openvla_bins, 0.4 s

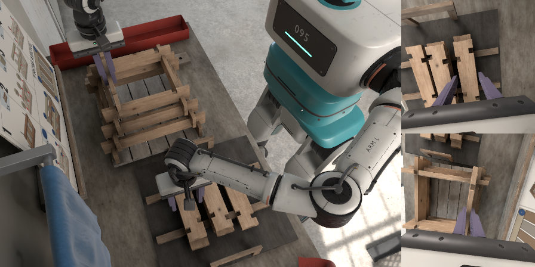R -259 -156 917, 0 55 83, -93 31 -20, 11. L -40 189 894, 0 55 84, -95 27 -18, 64. Base. Camera 1709, 1 -54 -84

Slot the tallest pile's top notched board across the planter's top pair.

128 132 135 128 128 128 1 128 131 133 129 128 128 128 128 128 128
